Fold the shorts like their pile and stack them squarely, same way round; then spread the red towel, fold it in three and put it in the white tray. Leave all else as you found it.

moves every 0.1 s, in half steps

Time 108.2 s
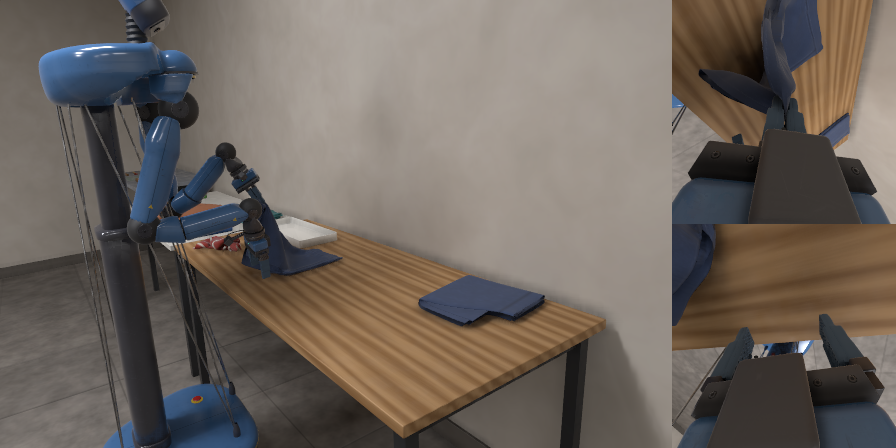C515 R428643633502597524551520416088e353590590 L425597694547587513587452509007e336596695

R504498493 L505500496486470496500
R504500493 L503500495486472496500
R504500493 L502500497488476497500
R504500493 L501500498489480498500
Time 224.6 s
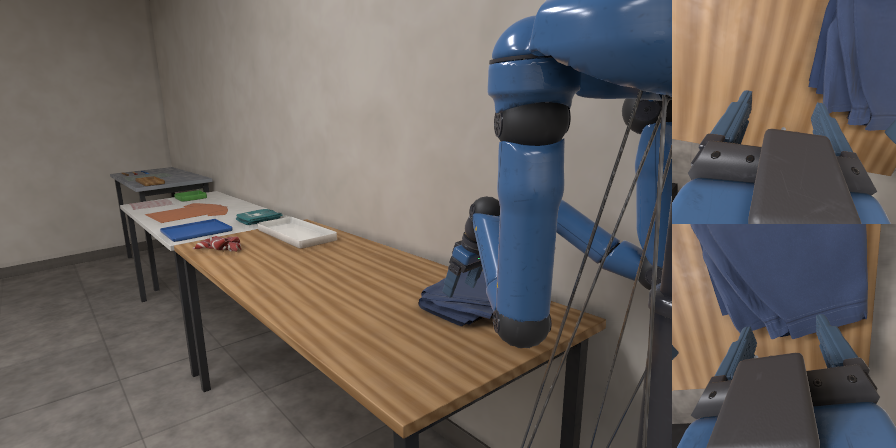C515 R615630567480594528580499560080e679609501 L572630536480594528580499559079e580610448

R468498452496506500500 L439500442497506501500
R470498455497506501500 L441498446497504501500
R477500464498504499500 L455498458498504499500
R484500475498502499500 L469498470
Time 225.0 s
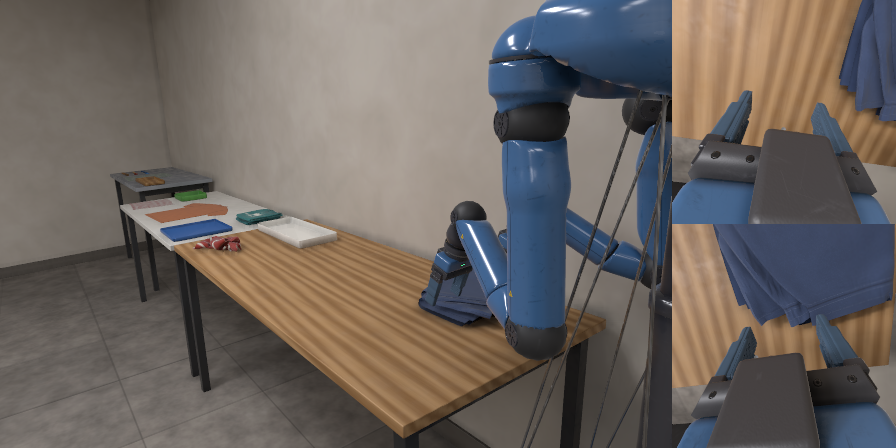C515 R609629558482594527583500556080e680609503 L561629525482594528583499556079e582609437

R493500489 L485500487
hold
L500500500
hold
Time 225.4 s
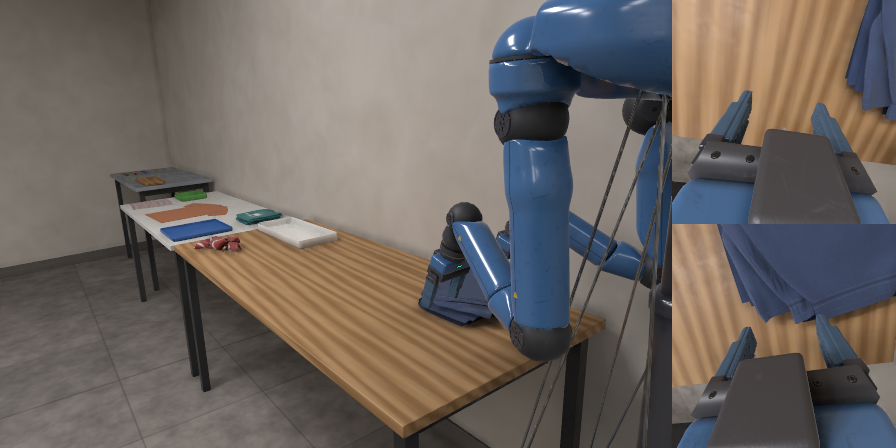C515 R608629556482595527583500556080e680609504 L558629523482594528583499556079e583609436

R500498500 L500498500
R501488498e500490500 L500488500e498490503
R500472500e503474499 L500474500e499474502
R500460500e500462500 L500460500e499462502
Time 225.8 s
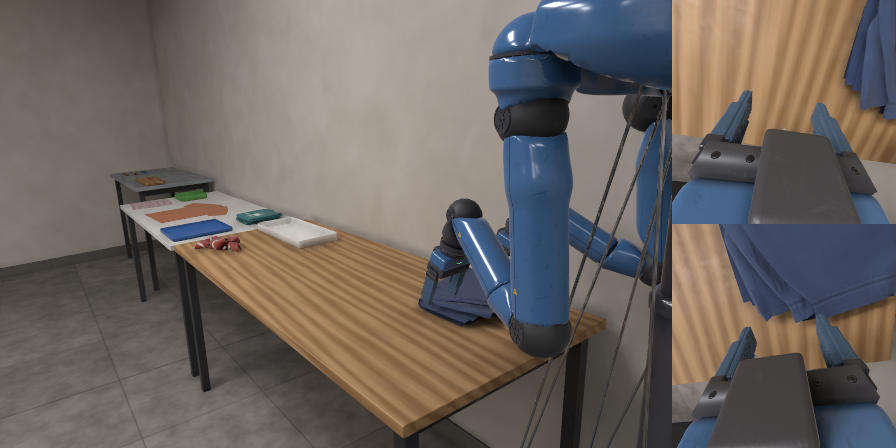C515 R608627556482595527583500556080e680607504 L558627523482594528583500556079e583607436

R500452500e497460501 L500452500e499460506
R500450500e496460502 L500450500e499460506
R500458500e500460500 L500458500e499460502
R500470500e506460497 L500472500e500460496
